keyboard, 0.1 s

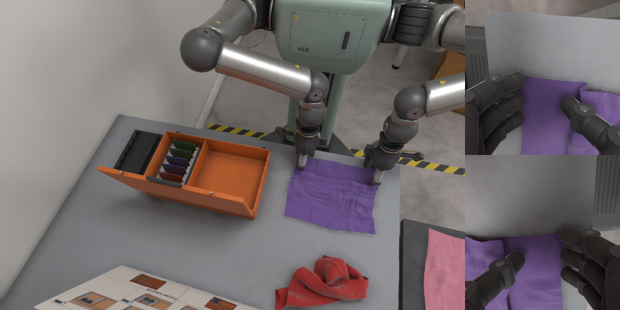R 154 874 559, 2 100 3, 29 -3 96, 35, tips 0 -27 145, 23 26 147, 0 26 147, -23 26 146. L 359 873 494, 1 100 3, -29 4 -96, 35, tips 0 27 145, 23 -26 146, 0 -25 147, -23 -26 146. Base. Camera 896, -7 83 55, 100 9 0

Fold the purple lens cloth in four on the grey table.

R> f1 L> f1 x1
